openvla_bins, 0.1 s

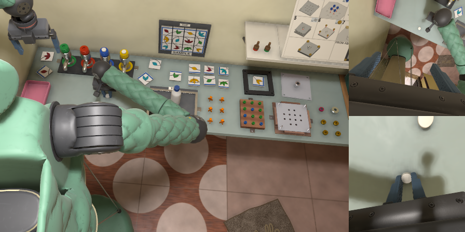R -341 -108 1609, -6 48 88, -100 -9 -2, 20. L -456 -225 1065, -6 48 88, 99 -6 10, 110. Camera 2200, 6 -48 -88

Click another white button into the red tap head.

126 120 120 128 128 128 25 128 128 128 128 128 128 255
